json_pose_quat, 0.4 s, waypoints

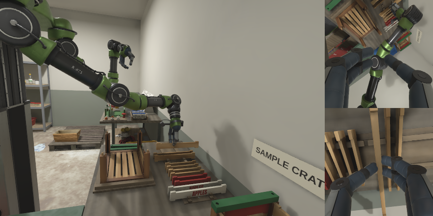R 693 -40 128, 0 5 -100, 0 100 5, 2, tips 0 -9 144, 12 10 146, -12 10 146. L 447 245 563, 17 -61 -77, 74 -44 51, 18, tips 0 18 146, 12 -17 146, -12 -17 147. Base. Camera 393 -850 490, 26 95 -18, 97 -25 6
{"right": {"position": [0.693, -0.040, 0.128], "rotation": [0.000, 0.000, 1.000, 0.025], "gripper": 0.002, "thumb": [0.000, -0.009, 0.144], "index": [0.012, 0.010, 0.146], "middle": [-0.012, 0.010, 0.146]}, "left": {"position": [0.447, 0.245, 0.563], "rotation": [0.332, 0.846, 0.413, -0.061], "gripper": 0.018, "thumb": [0.000, 0.018, 0.146], "index": [0.012, -0.017, 0.146], "middle": [-0.012, -0.017, 0.147]}, "base": [0.000, 0.000, 0.000]}

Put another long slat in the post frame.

{"right": {"position": [0.693, -0.041, 0.160], "rotation": [0.001, -0.004, 1.000, 0.027], "gripper": 0.000, "thumb": [0.000, 0.016, 0.128], "index": [0.012, -0.014, 0.133], "middle": [-0.012, -0.014, 0.133]}, "left": {"position": [0.447, 0.245, 0.595], "thumb": [0.000, 0.018, 0.145], "index": [0.012, -0.016, 0.147], "middle": [-0.012, -0.016, 0.146]}}
